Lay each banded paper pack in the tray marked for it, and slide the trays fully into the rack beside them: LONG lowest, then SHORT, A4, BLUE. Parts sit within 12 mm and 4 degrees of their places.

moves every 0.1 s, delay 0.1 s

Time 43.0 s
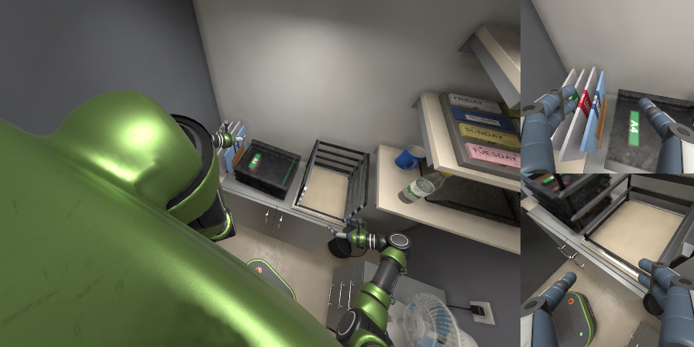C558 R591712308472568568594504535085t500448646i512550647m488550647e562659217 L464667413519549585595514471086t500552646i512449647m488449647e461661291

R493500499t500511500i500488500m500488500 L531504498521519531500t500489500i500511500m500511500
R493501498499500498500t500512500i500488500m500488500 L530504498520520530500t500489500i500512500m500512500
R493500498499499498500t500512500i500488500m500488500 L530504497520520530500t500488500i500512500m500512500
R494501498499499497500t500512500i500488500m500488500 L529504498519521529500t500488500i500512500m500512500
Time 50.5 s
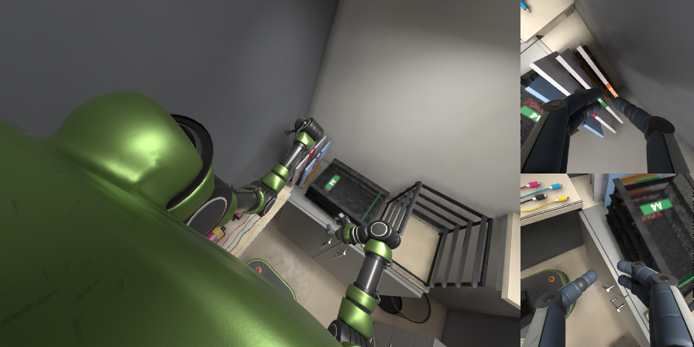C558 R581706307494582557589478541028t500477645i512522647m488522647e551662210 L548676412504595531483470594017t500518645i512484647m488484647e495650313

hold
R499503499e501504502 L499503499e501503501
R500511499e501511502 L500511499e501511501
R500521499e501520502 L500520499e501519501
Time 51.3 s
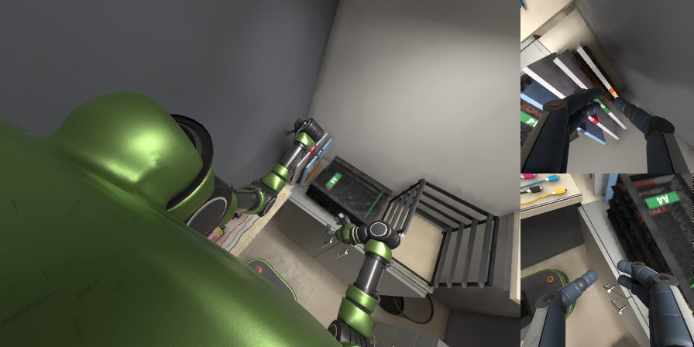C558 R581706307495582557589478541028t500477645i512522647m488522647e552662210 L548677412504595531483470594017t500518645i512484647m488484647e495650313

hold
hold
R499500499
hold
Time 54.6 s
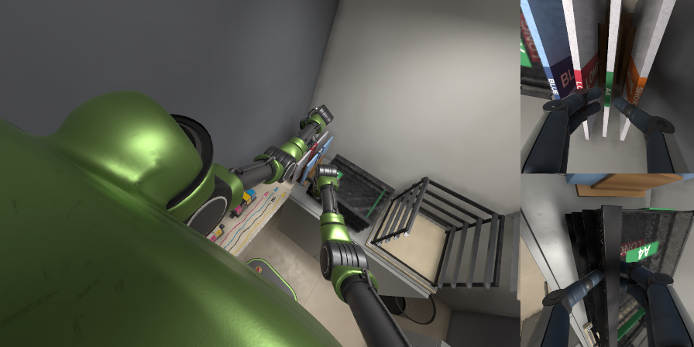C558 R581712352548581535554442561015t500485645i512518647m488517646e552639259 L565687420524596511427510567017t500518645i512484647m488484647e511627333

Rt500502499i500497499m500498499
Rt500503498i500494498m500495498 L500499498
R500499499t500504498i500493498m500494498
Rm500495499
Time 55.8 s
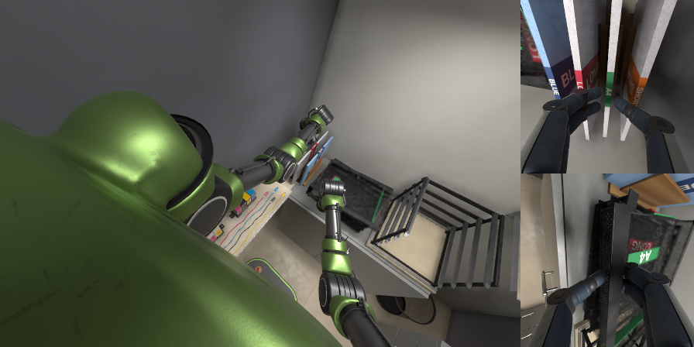C558 R580712336534581547534442575003t500492644i512513646m488511645e551652240 L565687420524596511427510567017t500518645i512484647m488484647e511627333

R503498448495468501500t500510496i500491497m500494498
R505499450495468500500i500489496
R506499452495468500500t500511495m500494498
R507499454495468500500t500512495i500487495
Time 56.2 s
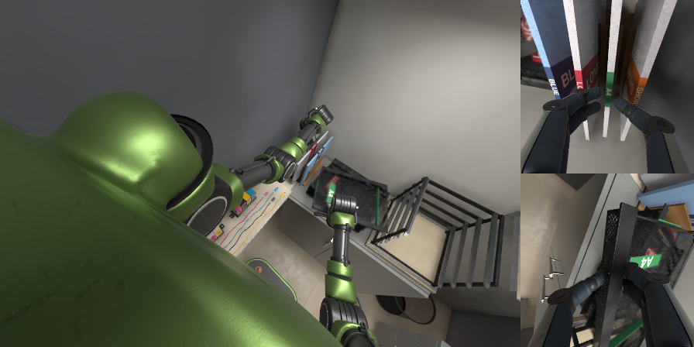C558 R581712320516584552507447584002t500492643i512513646m488509645e550659224 L565687420524597511427510567017t500518645i512484647m488484647e511627333

R507498455495468499500t500513494m500494498
R508498457495467499500i500486494m500493497
R508499459495467498500t500514493i500485494m500492497
R508499462494467498500
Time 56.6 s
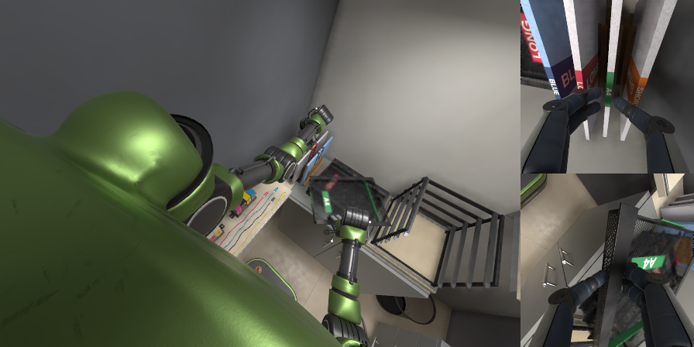C558 R583712306496587549473452584000t500494643i512513646m488508645e549662212 L565687420524596511427510567017t500518645i512484647m488484647e511627334

R509499463494468497500t500515492i500484493m500491496
R513499465495468497500
R517499465496468497500t500516491i500483492m500491496
R526499466497467498500
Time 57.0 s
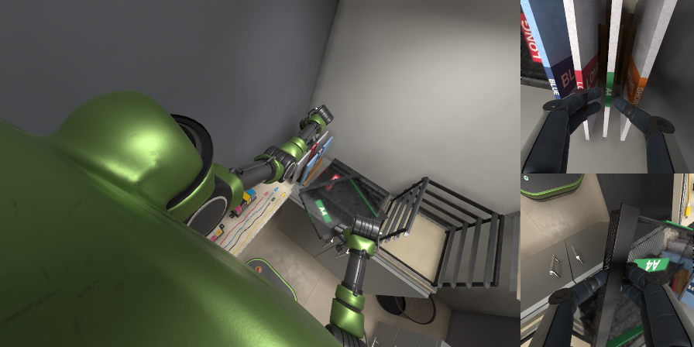C558 R587712294483590540445457572000t500494643i512512646m488508644e548662207 L565687420524596511427510567017t500518645i512484647m488484647e511627334

R532499468498468498500t500518491i500481492m500490496
R536499471499472499500
R536499476500479499500t500519490i500480491m500489495
R526499484500491499500t500520489i500479490m500488494
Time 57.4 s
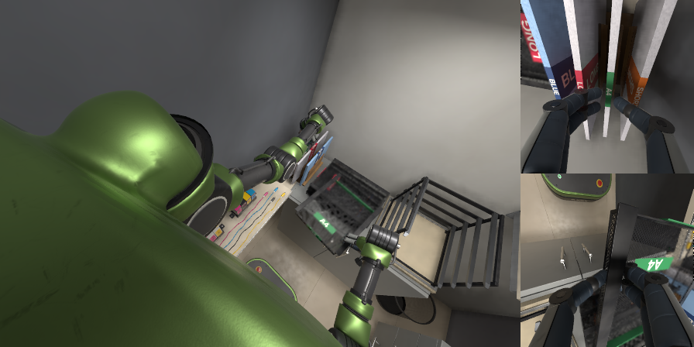C558 R595712286474591533427459554000t500494643i512512646m488508645e548662206 L565687420524596512427510567017t500518645i512484647m488484647e511627334

R514499491500502499500t500521488m500486494
R505499495
Rt500522487i500479490m500484493
R500499498501502500500t500522486i500479489m500483491
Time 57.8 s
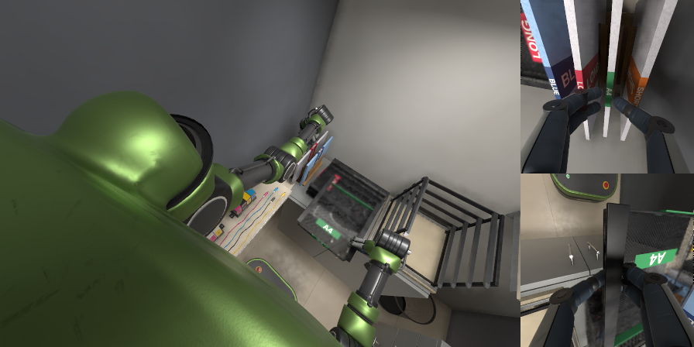C558 R600712283474591532426460553000t500495643i512510645m488509645e549662206 L565687420524596512427510567017t500518645i512484647m488484647e511627334

hold
Rt500524485i500478488m500482490
hold
R499499499 L499500498
L499507499
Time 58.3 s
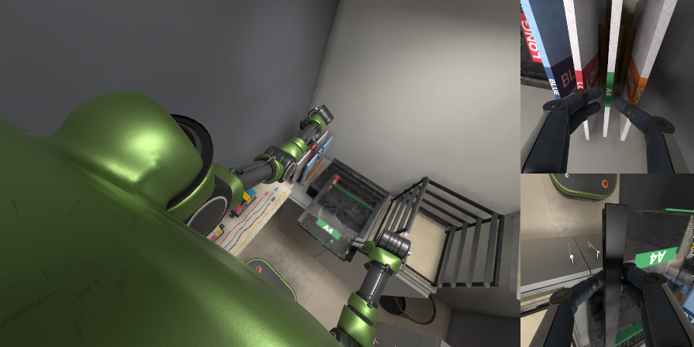C558 R601712283474591533426459554000t500495643i512510645m488508645e549662206 L565687420524596512427510567017t500518645i512484647m488484647e511627334

L499515499t500497501i500505500m500505500
L499521499t500496501
L499522498t500496500i500505500m500505500
L499517498t500494500i500506500m500506500
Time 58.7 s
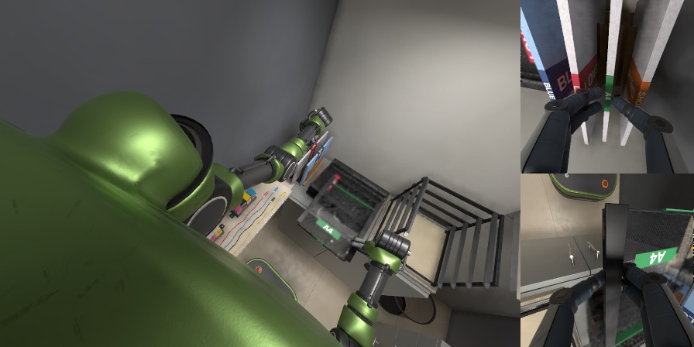C558 R601712283474591533426459554000t500495643i512510645m488508645e549662205 L565691420524597511427510567012t500516646i512487647m488487647e511626334

Lt500494500i500506500m500506500
Lt500499499i500501499m500501499
Lt500489494i500510495m500509495
Lt500478487i500518490m500518490
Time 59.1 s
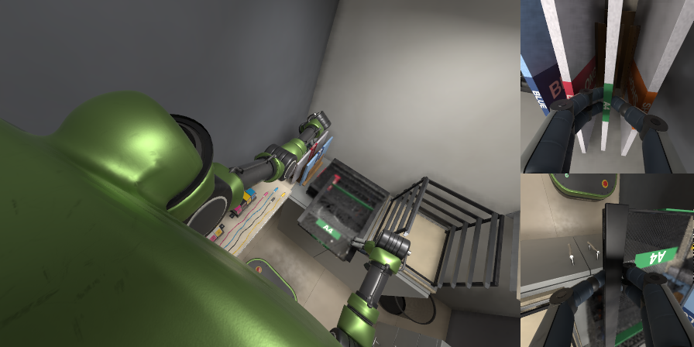C558 R601712283474591533426459554000t500495643i512510645m488508645e549662206 L565695420524596512427510567007t500513647i512489648m488489648e512625335

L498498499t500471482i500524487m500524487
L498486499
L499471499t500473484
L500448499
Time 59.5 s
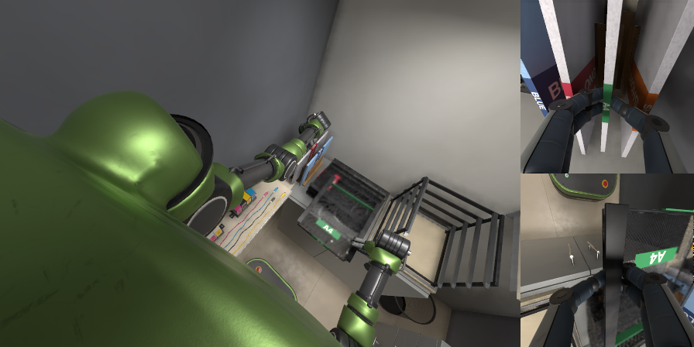C558 R600712283474591533426459554000t500495643i512510645m488508645e549662205 L565695420523597511427510567004t500511644i512490646m488490646e511625334

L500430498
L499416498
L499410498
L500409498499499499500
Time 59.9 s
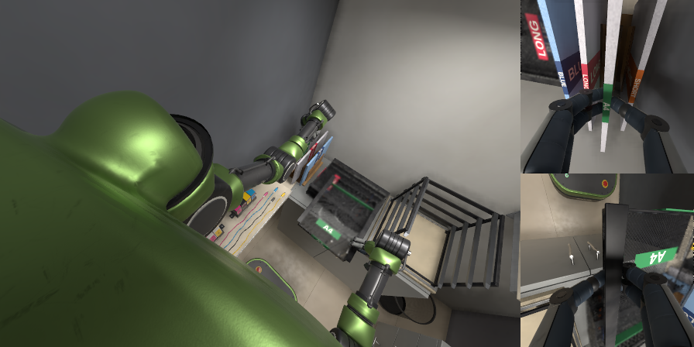C558 R600712283474591533426459554000t500495643i512510645m488508645e549662205 L565678420524596512427510567004t500511644i512490646m488490646e511627333

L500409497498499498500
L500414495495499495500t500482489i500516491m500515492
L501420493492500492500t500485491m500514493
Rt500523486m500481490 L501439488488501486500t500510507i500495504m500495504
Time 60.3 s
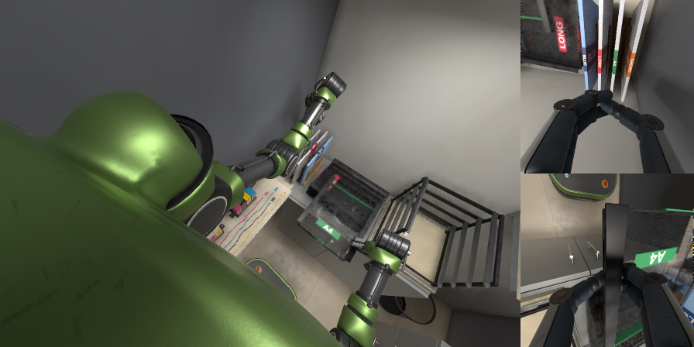C558 R601712283474591533426459554000t500495643i512510645m488508645e549662206 L565650420526596510426512566000t500499639i512499643m488499642e513621337

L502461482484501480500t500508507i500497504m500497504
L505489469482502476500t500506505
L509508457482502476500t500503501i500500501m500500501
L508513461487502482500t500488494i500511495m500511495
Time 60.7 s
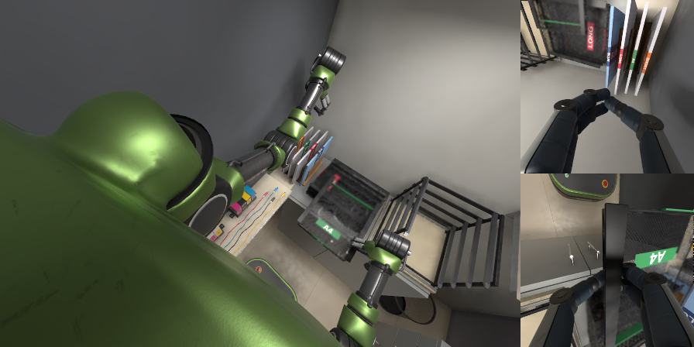C558 R600712283474591533426459554000t500495643i512510645m488508645e549662205 L567635415542591497431535563000t500506644i512495646m488495646e511617342

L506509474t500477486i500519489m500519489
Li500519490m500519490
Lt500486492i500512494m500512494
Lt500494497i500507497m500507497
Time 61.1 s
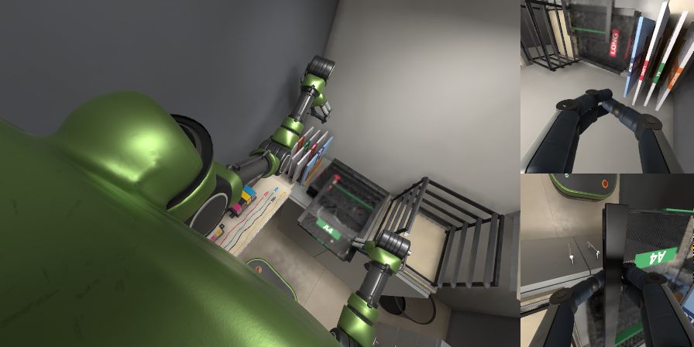C558 R601712283474591533426459554000t500495643i512510645m488508645e549662206 L570638405556582486439552560000t500501642i512499645m488499645e507624339

Lt500500499i500501499m500501499
Lt500504502i500498501m500498501
L498509502502500502500t500505502i500496501m500496501
L497522505504500505500t500510502i500491501m500490501
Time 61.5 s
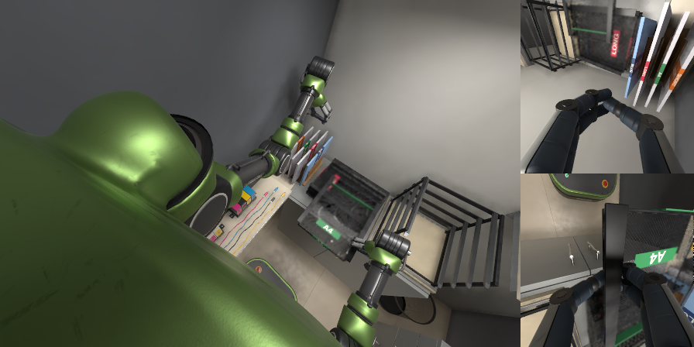C558 R601712283474591533426459554000t500495643i512510645m488508645e549662205 L570638405556582486439552560000t500504643i512497646m488497645e507624339

L496542511507500509500t500514502i500487501m500486501
L495558516510499513500t500512501i500488501
L494571520512499515500
L493577521513499517500i500496500
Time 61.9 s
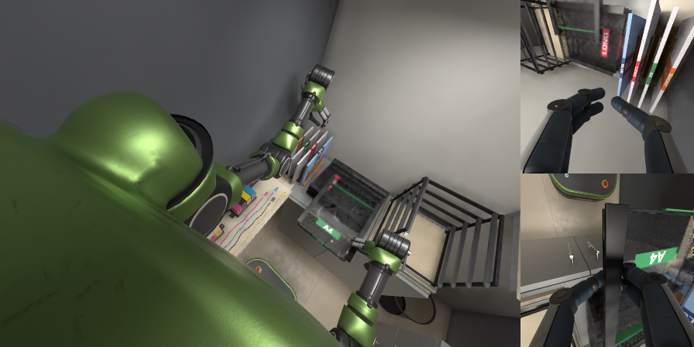C558 R601712283474591533426459554000t500495643i512510645m488508645e549662206 L569649409549586491435544562013t500516645i512486647m488486647e507626337

L493577521513499517500
L493576520513499517500t500500501
L493565518512499514500t500499501i500501500m500501500
L495552513510500511500t500499500i500501500
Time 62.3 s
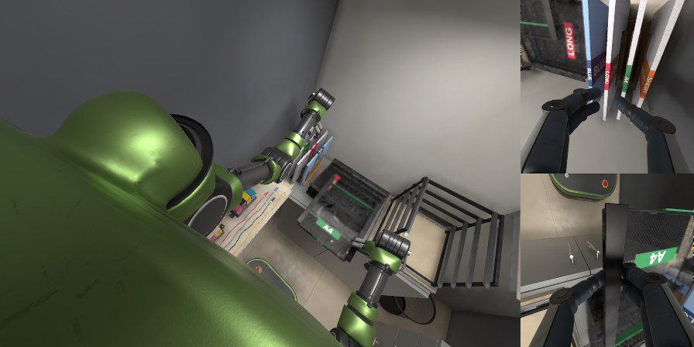C558 R601712283474591533426459554000t500495643i512510645m488508645e549662205 L566673416533594503428523566019t500519645i512483647m488483647e509628334

L496533508507500507500
hold
L498506501
hold
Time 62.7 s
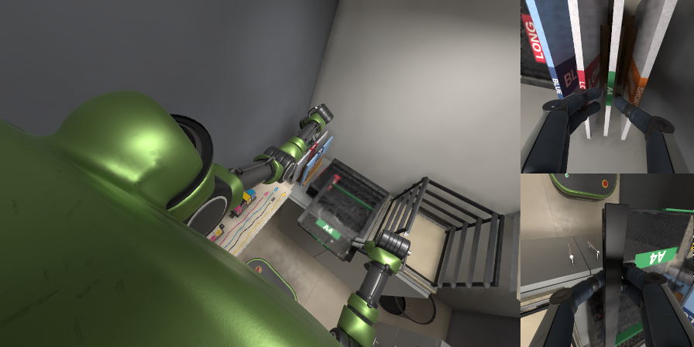C558 R600712283474591533426459554000t500495643i512510645m488508645e549662205 L565687420524596511427510567017t500518645i512484647m488484647e511627334

hold
hold
L500507499
L499516498i500501500m500501500
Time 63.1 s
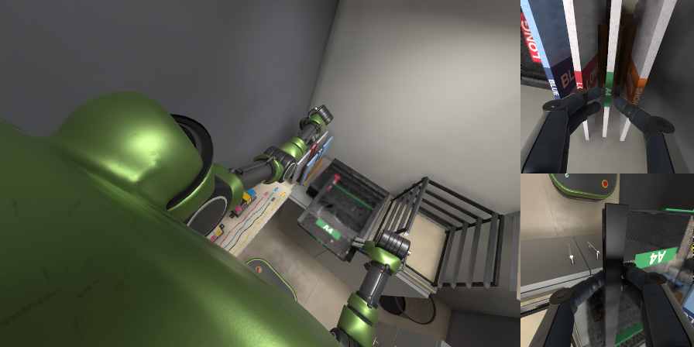C558 R601712283474591533426459554000t500495643i512510645m488508645e549662205 L565687420524596512427510567017t500518645i512484647m488484647e511627334

L499523498t500496499i500504499m500504499
Rm500480489 L499523498t500498500i500501500m500501500
L499516498t500496499i500504499m500504499
L499509498t500500501i500499500m500499500
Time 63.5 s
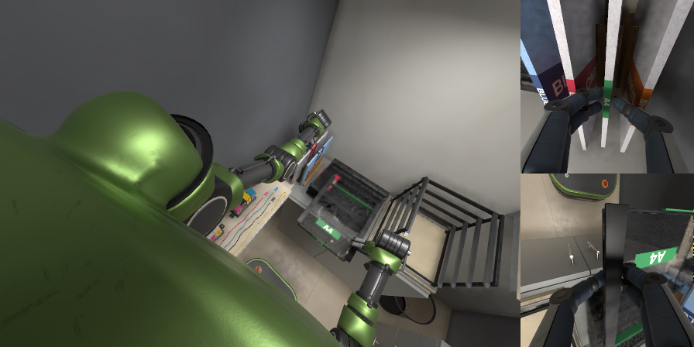C558 R601712283474591533426459554000t500495643i512510645m488508645e549662205 L565694420524597511427510567013t500515645i512486646m488486647e511626334

Lt500501501
Lt500499501i500503500m500503500
L498501499t500496500m500504500
Lt500496500i500504500
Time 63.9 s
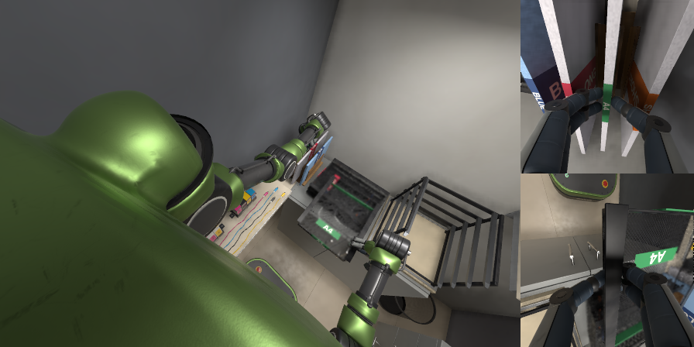C558 R601712283474591533426459554000t500495643i512510645m488508645e549662206 L565695420523596512426510567010t500513645i512487646m488487646e511625335

Lt500501500i500499500m500501500
Lt500490495i500508496m500508496
Lt500480489i500517492m500517492
Lt500472483i500523488m500524488
Rt500522487i500477488 Lm500523489
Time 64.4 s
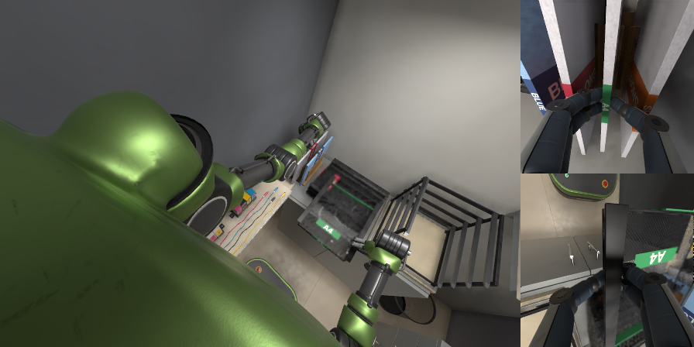C558 R601712283474591533426459554000t500495643i512510645m488508645e549662206 L565695420523597512426510567005t500511644i512489646m488489646e512625335

Lt500474485
Lt500475485
hold
hold
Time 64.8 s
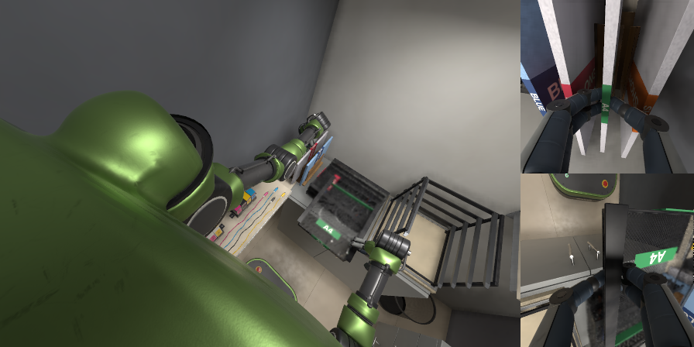C558 R601712283474591533426459554000t500495643i512510645m488508645e549662206 L565695420523597512427510567004t500510644i512489645m488489646e511625334

L499497499
L499491499
L499483499
L499476499
L499474498
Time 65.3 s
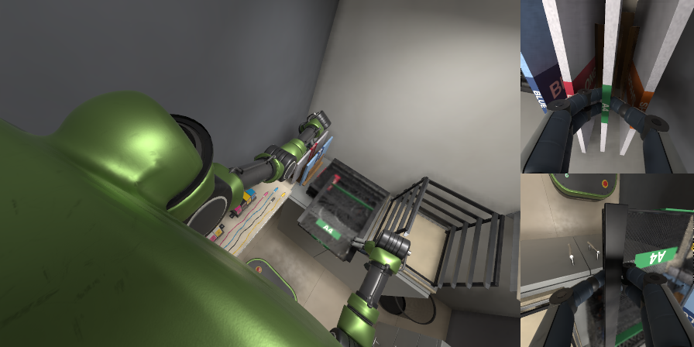C558 R600712283474591533426459554000t500495643i512510645m488508645e549662205 L565693420523597511427510567004t500510644i512489645m488489646e511626334

L499479497
L499486498
L499492498
hold
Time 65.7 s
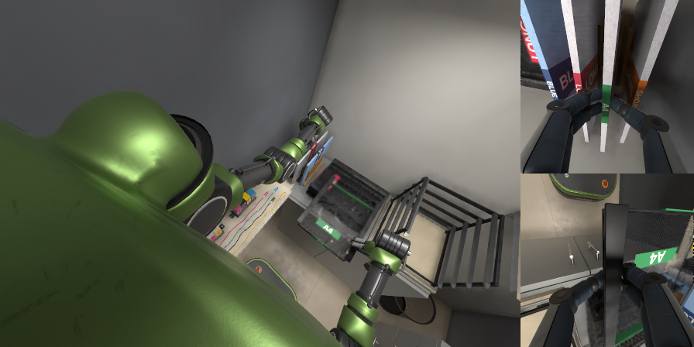C558 R600712283474591533426459554000t500495643i512510645m488508645e549662205 L565688420524597511426510567004t500510644i512489645m488489646e511627333

hold
hold
hold
hold
L499497498
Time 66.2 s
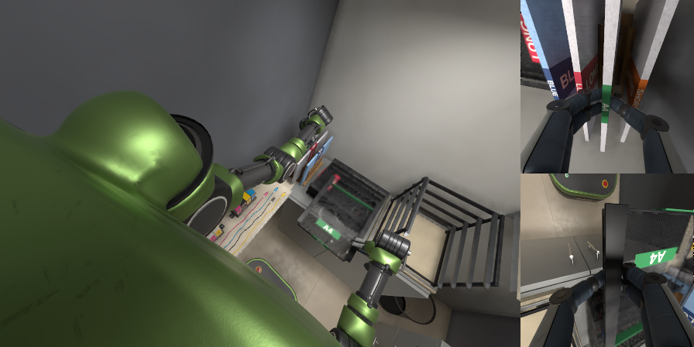C558 R600712283474591533426459554000t500495643i512510645m488508645e549662205 L565688420524596511427510567004t500510644i512489645m488489646e511627333

hold
L498497498
hold
hold
L499497498
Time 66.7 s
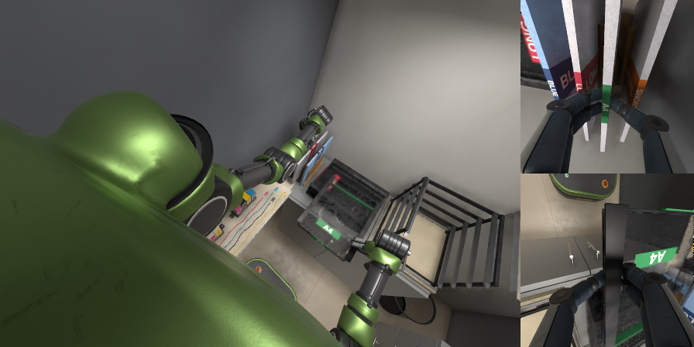C558 R600712283474591533426459554000t500495643i512510645m488508645e549662205 L564688420524596512427510567004t500510644i512489645m488489646e510627333

Lt500475486m500523488
hold
L499493498
L499481498
L500465498
L500445499
L500430499
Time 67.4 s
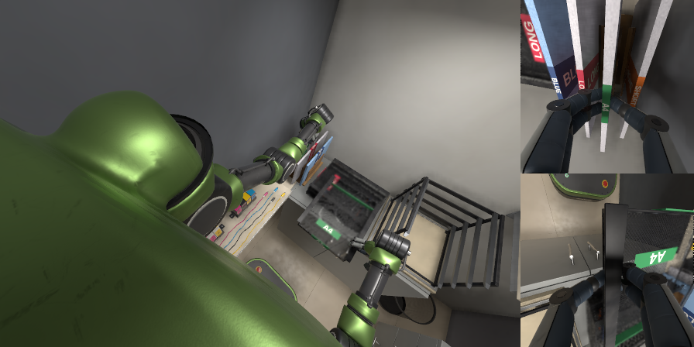C558 R600712283474591533426459554000t500495643i512510645m488508645e549662205 L564684420524596512426510567004t500510644i512489645m488489646e510628333

L500420498500499500500
Rt500522488m500479488 L500416497499499499500
L500415496498499497500
L500417495496499495500
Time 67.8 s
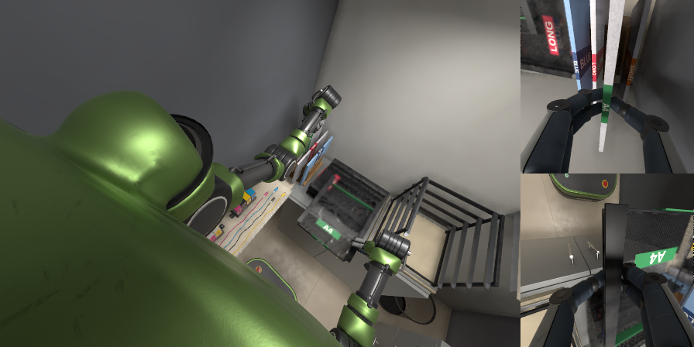C558 R600712283474591533426459554000t500495643i512510645m488508645e549662205 L565662420524596512426510567004t500510644i512489645m488489646e512625335

L500422493493500491500
L500434489489500486500
L501458482485501481500
L504483473483502478500
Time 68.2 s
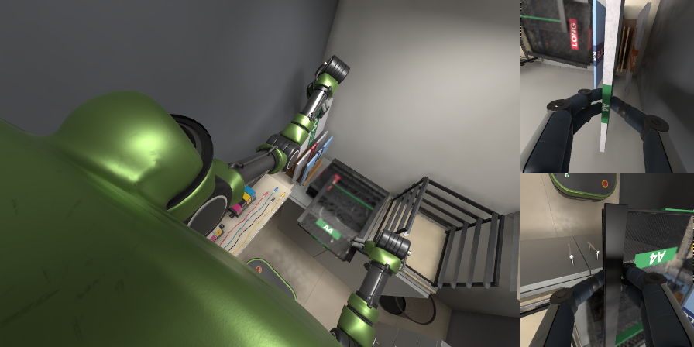C558 R600712283474591533426459554000t500494644i512510645m488508645e549662205 L565636418534594504427523565004t500510644i512489645m488489646e512616341

L509506459483503477500
L514521446484503478500
L518529435486503480500
L520532430489503482500
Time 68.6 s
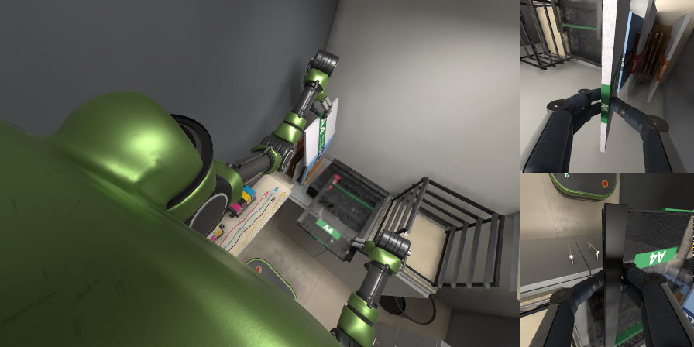C558 R601712283474591533426459554000t500494644i512510645m488508645e549662205 L569638405555583488438550560004t500510644i512489646m488489646e507626337

L520532427490503485500
L519531426492503487500t500476487i500522489m500524487
L518528424492503488500
L515525422493502489500
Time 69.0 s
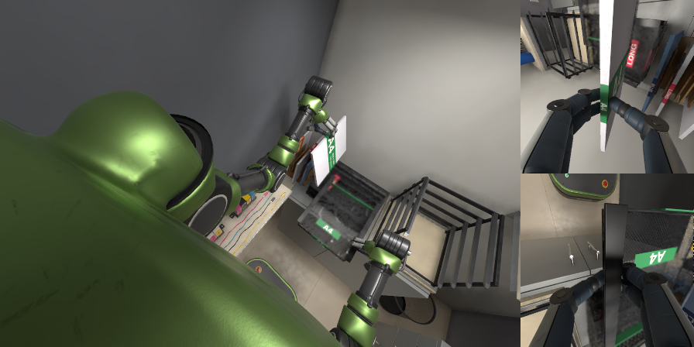C558 R600712283474591533426459554000t500494644i512510645m488508645e549662205 L576648383566572478448565556004t500509643i512489646m488489646e502641323

L511520420494502490500
L507515419495502491500
L501508418496502493500
L496503417496502494500i500523488m500525486
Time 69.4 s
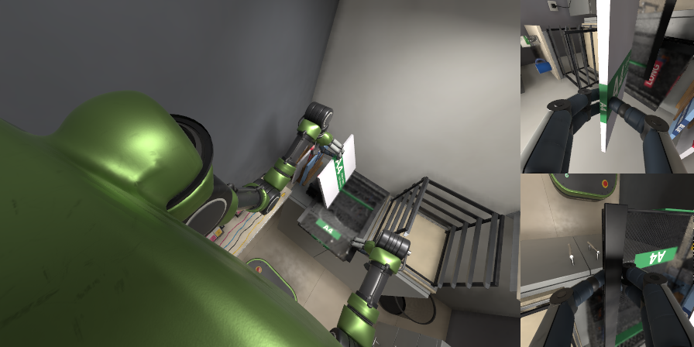C558 R600712283474591533426459554000t500494644i512510645m488508645e549662205 L580654359573563473456573553004t500509643i512489646m488488647e495652308

L492502418497501495500
L491504423497501495500
L491509437498501496500
L493512455
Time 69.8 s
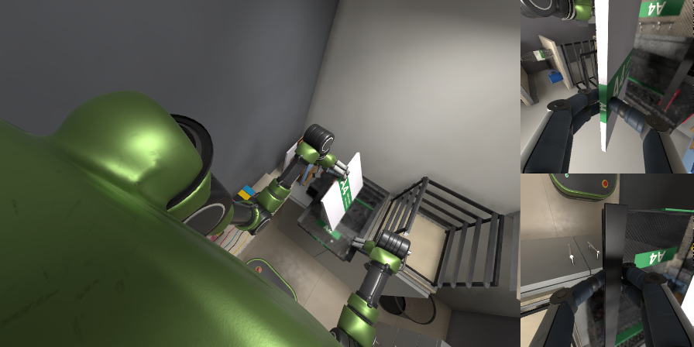C558 R601712283474591533426459554000t500494644i512510645m488508645e549662206 L578656337575559471460576552004t500509643i512489646m488488647e489657297

L495510474499501498500
Lt500478488m500526485
hold
hold
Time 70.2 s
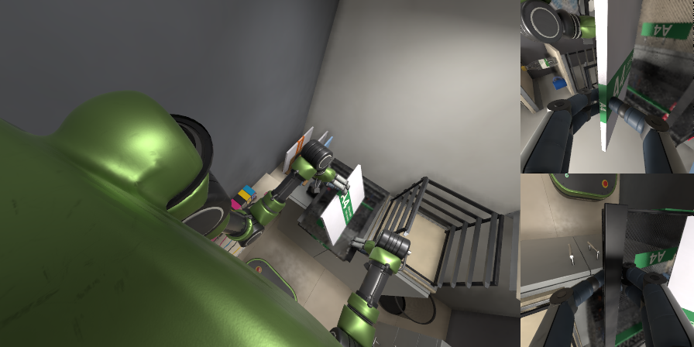C558 R601712283474591533426459554000t500494644i512510645m488508645e550662206 L577659326576558470462577551004t500509643i512489646m488488647e483660290

L499498499499500499500
hold
hold
L506504497499501499500
L512510495
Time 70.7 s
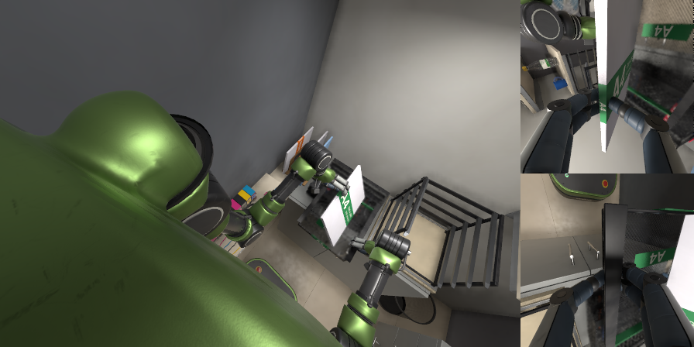C558 R601712283474591533426459554000t500494644i512510645m488508645e549662206 L577659326576557470462577551004t500509643i512489646m488488647e483660289

L513516494
L509519495
L505519495
L502517495t500479489i500524487m500526484
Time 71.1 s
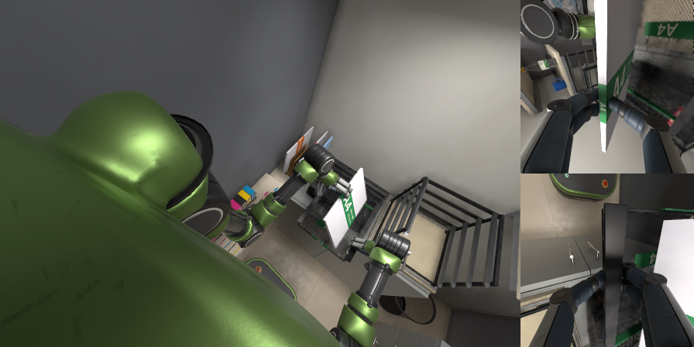C558 R601712283474591533426459554000t500494644i512510645m488508645e549662206 L581663324576557469463578551004t500509643i512489646m488488647e483660289

L499512493
L497509492
L500508495497500501500
L504510500496500503500
